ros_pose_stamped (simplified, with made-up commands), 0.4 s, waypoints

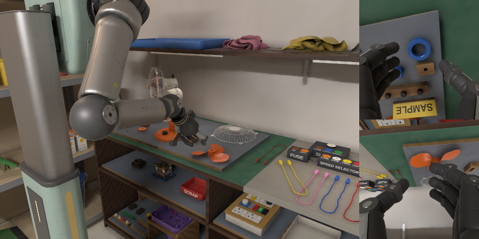R 350 -278 946, 65 0 -76, 0 100 0, 29, tips 0 -24 145, 23 23 147, 0 22 147, -23 23 147. L 510 486 863, 0 0 -100, 26 97 0, 58, tips 0 39 145, 23 -37 147, 0 -37 147, -23 -37 147. Base. Camera -455 -885 1369, 72 62 -31, 65 -76 -2
right_pose: {position: {x: 0.3496, y: -0.2778, z: 0.9460}, orientation: {x: 0.001, y: 0.939, z: -0.002, w: 0.344}}
right_gripper: {position: 0.0292}
right_thumb: {thumb_x: 0.0000, thumb_y: -0.0244, thumb_z: 0.1447}
right_index: {index_x: 0.0230, index_y: 0.0231, index_z: 0.1466}
right_middle: {middle_x: 0.0000, middle_y: 0.0225, middle_z: 0.1466}
right_ring: {ring_x: -0.0230, ring_y: 0.0229, ring_z: 0.1466}
left_pose: {position: {x: 0.5105, y: 0.4860, z: 0.8632}, orientation: {x: -0.131, y: -0.991, z: 0.002, w: 0.001}}
left_gripper: {position: 0.0584}
left_thumb: {thumb_x: 0.0000, thumb_y: 0.0392, thumb_z: 0.1448}
left_index: {index_x: 0.0230, index_y: -0.0369, index_z: 0.1469}
left_middle: {middle_x: 0.0000, middle_y: -0.0369, middle_z: 0.1469}
left_ring: {ring_x: -0.0230, ring_y: -0.0369, ring_z: 0.1468}
base: {forward: 0.0000, left: 0.0000, turn_left: 0.000}

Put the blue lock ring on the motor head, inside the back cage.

right_pose: {position: {x: 0.3502, y: -0.2778, z: 0.9449}, orientation: {x: 0.001, y: 0.939, z: -0.002, w: 0.345}}
right_gripper: {position: 0.0298}
right_thumb: {thumb_x: 0.0000, thumb_y: -0.0245, thumb_z: 0.1446}
right_middle: {middle_x: 0.0000, middle_y: 0.0220, middle_z: 0.1465}
right_ring: {ring_x: -0.0230, ring_y: 0.0231, ring_z: 0.1460}
left_pose: {position: {x: 0.5105, y: 0.4843, z: 0.8121}, orientation: {x: -0.131, y: -0.991, z: -0.002, w: 0.002}}
left_thumb: {thumb_x: 0.0000, thumb_y: 0.0388, thumb_z: 0.1447}
left_index: {index_x: 0.0230, index_y: -0.0373, index_z: 0.1469}
left_middle: {middle_x: 0.0000, middle_y: -0.0373, middle_z: 0.1470}
left_ring: {ring_x: -0.0230, ring_y: -0.0373, ring_z: 0.1469}
base: {forward: -0.0001, left: 0.0001, turn_left: 0.000}
